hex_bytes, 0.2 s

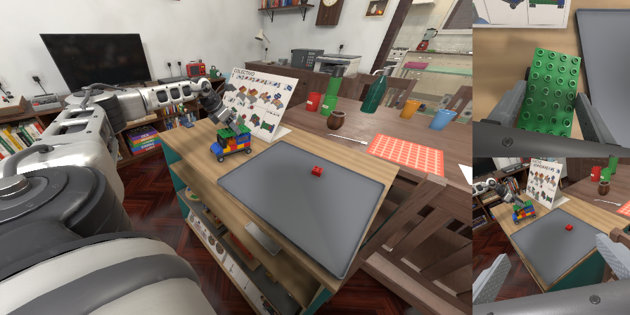R 309 48 24, -17 38 91, 98 -4 21, 110. L -10 313 633, 52 81 27, 46 0 -89, 63. Base. Head 46 36. Camera 429, 0 59 81, 100 0 0

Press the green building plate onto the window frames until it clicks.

8008008008008008000007D680983380080080087E800800800800800
